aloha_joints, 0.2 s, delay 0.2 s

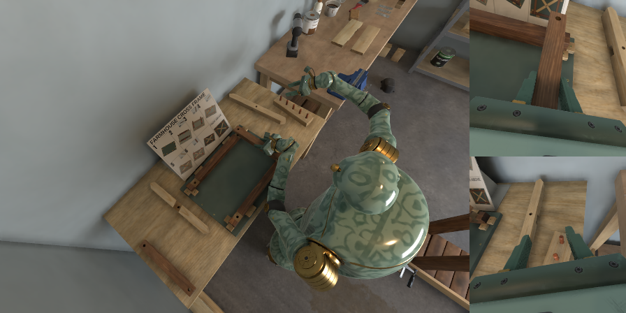R joints 24 70 -6 90 -103 55 -40, 578 -495 1001, 77 28 -57, 34 -94 1, 60. L joints 50 -19 -60 81 20 -113 -85, 534 -140 937, 76 -1 -65, -2 -100 0, 38. Torso joints 302. Base. Camera 249 355 1912, 31 -32 -89, -79 -61 -5
[0.865, -0.334, -1.040, 1.407, 0.352, -1.965, -1.477, 0.34, 0.414, 1.230, -0.112, 1.564, -1.800, 0.953, -0.693, 0.54, 0.302, 0.000, 0.000, 0.000]

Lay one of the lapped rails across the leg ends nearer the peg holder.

[0.850, -0.317, -1.060, 1.386, 0.345, -1.919, -1.469, 0.25, 0.413, 1.230, -0.112, 1.565, -1.800, 0.952, -0.692, 0.54, 0.302, 0.000, 0.000, 0.000]
